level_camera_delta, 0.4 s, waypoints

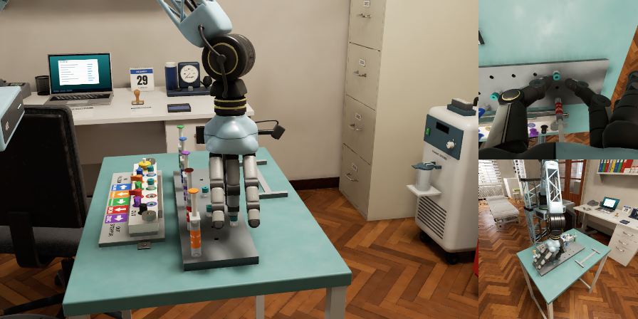R -18 399 864, 0 100 -7, 7 -7 -100, 23, tips 0 -24 176, 30 124 157, 0 22 178, -30 124 157. Camera 466, 0 34 94, 100 1 0

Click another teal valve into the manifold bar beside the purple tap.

R502520502501500499499t500500500i500500500m500500500r500500500
